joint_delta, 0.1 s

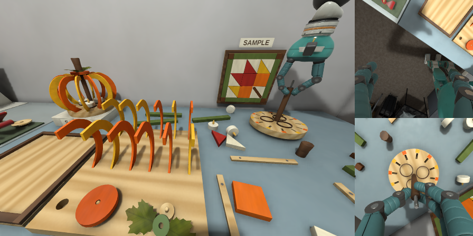R joints 49 103 -51 95 103 -76 -16, 380 -540 129, 0 0 -100, 91 40 0, 4, tips 0 -12 145, 12 8 146, -12 10 147. L joints 107 110 -70 124 -61 101 -49, 299 370 316, 0 0 -100, 0 -100 0, 126, tips 0 75 145, 12 -74 147, -12 -74 147. Torso joints 475. Base. Head -25 29. Camera 190 -39 235, 79 -37 -48, -43 -90 0

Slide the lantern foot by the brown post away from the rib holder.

R487519496501515514591496t500509496i500495498m500490496 L500500500500500500500500 B500500500
